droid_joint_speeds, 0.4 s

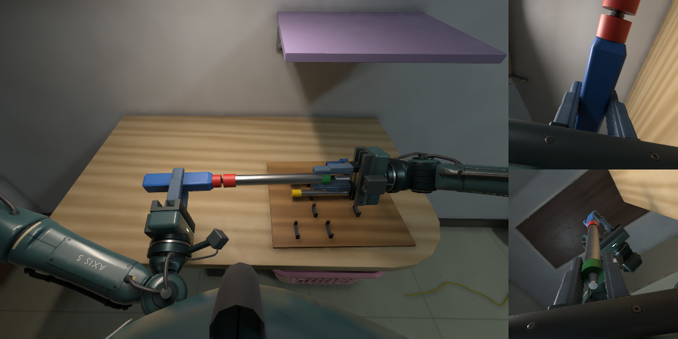R joints 85 63 -119 99 15 57 161, 416 -149 181, 2 100 -2, -34 -1 -94, 23. L joints 71 33 -126 128 -46 -111 22, 429 127 179, 99 0 17, 17 -2 -99, 29. Torso joints 418. Base. Head -3 46. Camera 110 -4 527, 70 -4 -72, -5 -100 0

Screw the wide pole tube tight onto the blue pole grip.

[0.01, 0.00, 0.00, 0.00, 0.00, 0.00, 0.02, 0.69, 0.00, 0.00, 0.00, 0.00, 0.00, 0.00, 0.00, 1.00, 0.000, 0.000, 0.000, 0.000, 0.00, 0.00]
